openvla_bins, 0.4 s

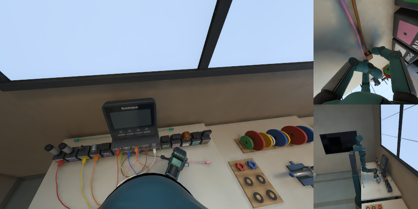R 168 391 728, 44 34 83, 66 -75 -4, 37, tips 0 30 107, 22 13 152, -22 13 153. Base. Head -8 45. Camera 805, 0 -70 -71

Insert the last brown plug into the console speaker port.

129 126 131 128 155 155 64 128 128 128 128 128 128 128 128 128 128 128 128 128 128
